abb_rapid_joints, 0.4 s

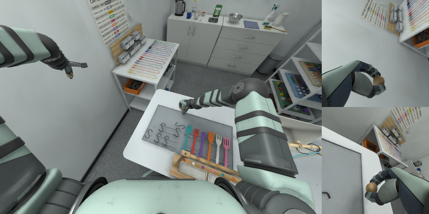R joints 103 15 16 83 -4 9 -40, 587 -162 126, 0 -1 -100, 91 42 0, 21, tips 13 22 104, 20 55 106, 5 56 105, -8 35 48. L joints 153 17 -5 95 33 -6 -12, 565 454 462, 2 30 -95, -87 -47 -17, 21, tips 12 -22 104, 20 -55 105, 5 -57 105, -8 -36 47. Torso joints 835. Base. Head 0 55. Camera 128 1 807, 57 0 -82, 0 -100 0
T_ROB_R: MoveAbsJ [102.9,14.7,16.4,82.9,-3.6,9.5,-40.4], vmax, fine, tool0;
T_ROB_R: g_MoveTo 21.1;
T_ROB_R: Set_thumb [12.8,21.8,104.4];
T_ROB_R: Set_index [20.3,54.8,105.5];
T_ROB_R: Set_middle [5.4,56.2,104.9];
T_ROB_R: Set_ring [-8.1,34.6,48.2];
T_ROB_L: MoveAbsJ [153.4,17.3,-4.7,94.6,32.7,-6.1,-12.2], vmax, fine, tool0;
T_ROB_L: g_MoveTo 21.4;
T_ROB_L: Set_thumb [12.5,-22.2,104.5];
T_ROB_L: Set_index [19.9,-55.4,105.5];
T_ROB_L: Set_middle [5.4,-56.9,104.9];
T_ROB_L: Set_ring [-8.3,-35.8,47.2];
Set_torso [834.6];
Set_base [0.0,0.0,0.0];
Set_head [0.1,55.0];

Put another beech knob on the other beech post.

T_ROB_R: MoveAbsJ [121.5,19.9,12.0,100.3,-6.1,4.2,-48.2], vmax, fine, tool0;
T_ROB_R: g_MoveTo 6.2;
T_ROB_R: Set_thumb [13.6,33.5,101.6];
T_ROB_R: Set_index [19.3,49.3,103.5];
T_ROB_R: Set_middle [5.3,51.6,103.4];
T_ROB_R: Set_ring [-8.1,35.6,47.2];
T_ROB_L: MoveAbsJ [153.4,17.4,-4.7,94.6,32.7,-6.0,-12.1], vmax, fine, tool0;
T_ROB_L: g_MoveTo 6.3;
T_ROB_L: Set_thumb [13.5,-32.5,102.2];
T_ROB_L: Set_index [19.1,-50.3,103.9];
T_ROB_L: Set_middle [5.3,-52.1,103.4];
T_ROB_L: Set_ring [-8.3,-35.9,47.1];
